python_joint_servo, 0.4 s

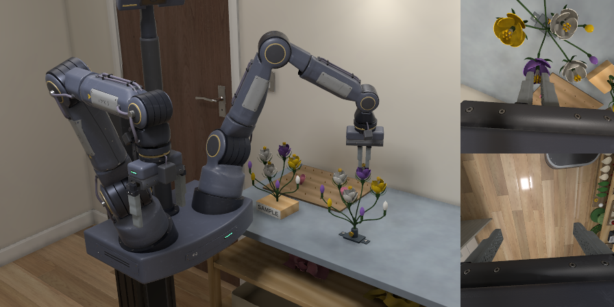R joints 23 -2 18 92 -19 89 -5, 358 -339 415, 0 0 -100, 0 100 0, 110. L joints -12 22 -57 94 -6 58 83, 369 491 253, -7 13 -99, -86 -50 0, 11. Torso joints 575. Base. Camera 1239 -1063 973, -63 68 -36, 74 67 -4
right.servo_j([0.400, -0.043, 0.314, 1.601, -0.334, 1.552, -0.082])
right.gripper.move(0.110)
left.servo_j([-0.218, 0.382, -0.997, 1.646, -0.101, 1.020, 1.451])
left.gripper.move(0.011)
torso.move(0.575)
base.move(0.000, 0.000, 0.000)

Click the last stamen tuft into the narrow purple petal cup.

right.servo_j([0.399, -0.044, 0.315, 1.599, -0.334, 1.555, -0.083])
left.servo_j([-0.223, 0.373, -1.000, 1.649, -0.105, 1.024, 1.451])
left.gripper.move(0.007)
